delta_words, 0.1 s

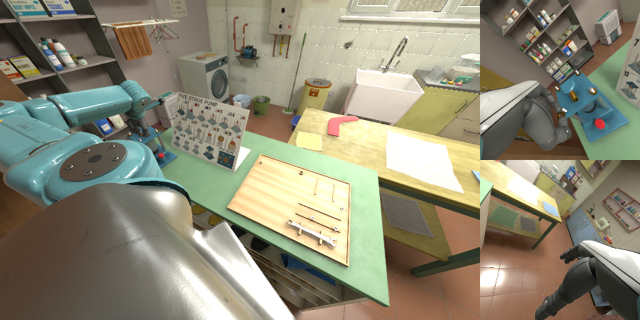R 536 316 -240, 0 100 0, 92 0 39, 96, tips 15 -12 123, 21 106 124, 4 106 125. L -409 403 550, 1 100 -1, 90 -1 -44, 5, tips 18 -32 107, 18 -60 108, 6 -44 63. Base. Head 53 45. Camera 1459, 0 70 71, 100 0 0

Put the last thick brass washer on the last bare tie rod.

R right 0 L left 8 up 2 away 2 ccw 2 close 5t500495497i501507497m500500500 B500500500
